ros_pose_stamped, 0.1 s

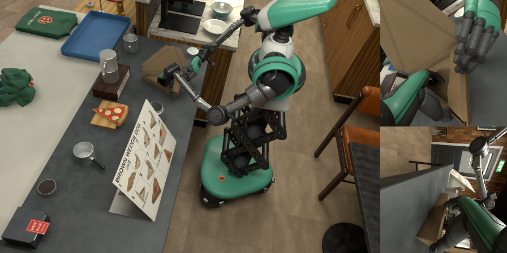R 455 -82 923, 80 26 -54, -25 96 9, 96, tips 15 -12 122, 21 104 125, 4 106 126, -13 107 122, -28 104 102. L 513 26 903, -7 11 -99, -48 86 13, 80, tips 11 -3 124, 21 -91 126, 3 -105 123, -12 -92 122, -28 -104 102. Base. Camera 299 1255 2096, 3 -64 -77, -98 -17 10
right_pose: {position: {x: 0.4552, y: -0.0818, z: 0.9228}, orientation: {x: -0.091, y: 0.874, z: 0.098, w: 0.468}}
right_gripper: {position: 0.0960}
right_thumb: {thumb_x: 0.0150, thumb_y: -0.0119, thumb_z: 0.1224}
right_index: {index_x: 0.0209, index_y: 0.1035, index_z: 0.1248}
right_middle: {middle_x: 0.0037, middle_y: 0.1063, middle_z: 0.1256}
right_ring: {ring_x: -0.0125, ring_y: 0.1068, ring_z: 0.1218}
right_little: {little_x: -0.0281, little_y: 0.1044, little_z: 0.1022}
left_pose: {position: {x: 0.5127, y: 0.0256, z: 0.9031}, orientation: {x: 0.252, y: -0.965, z: -0.063, w: 0.019}}
left_gripper: {position: 0.0803}
left_thumb: {thumb_x: 0.0111, thumb_y: -0.0028, thumb_z: 0.1242}
left_index: {index_x: 0.0206, index_y: -0.0908, index_z: 0.1256}
left_middle: {middle_x: 0.0026, middle_y: -0.1055, middle_z: 0.1232}
left_ring: {ring_x: -0.0124, ring_y: -0.0924, ring_z: 0.1219}
left_little: {little_x: -0.0282, little_y: -0.1040, little_z: 0.1024}
base: {forward: 0.0000, left: 0.0000, turn_left: 0.000}

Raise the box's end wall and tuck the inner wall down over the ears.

right_pose: {position: {x: 0.4588, y: -0.0816, z: 0.9220}, orientation: {x: -0.090, y: 0.874, z: 0.097, w: 0.468}}
right_gripper: {position: 0.0861}
right_thumb: {thumb_x: 0.0146, thumb_y: -0.0075, thumb_z: 0.1238}
right_index: {index_x: 0.0199, index_y: 0.0985, index_z: 0.1258}
right_middle: {middle_x: 0.0038, middle_y: 0.1061, middle_z: 0.1257}
right_ring: {ring_x: -0.0125, ring_y: 0.1076, ring_z: 0.1215}
right_little: {little_x: -0.0281, little_y: 0.1044, little_z: 0.1025}
left_pose: {position: {x: 0.5095, y: 0.0256, z: 0.8949}, orientation: {x: 0.252, y: -0.964, z: -0.078, w: 0.030}}
left_gripper: {position: 0.0756}
left_thumb: {thumb_x: 0.0151, thumb_y: -0.0068, thumb_z: 0.1242}
left_index: {index_x: 0.0215, index_y: -0.0923, index_z: 0.1254}
left_middle: {middle_x: 0.0036, middle_y: -0.1004, middle_z: 0.1252}
left_ring: {ring_x: -0.0124, ring_y: -0.0922, ring_z: 0.1219}
left_little: {little_x: -0.0281, little_y: -0.1042, little_z: 0.1027}
base: {forward: 0.0000, left: -0.0001, turn_left: 0.000}
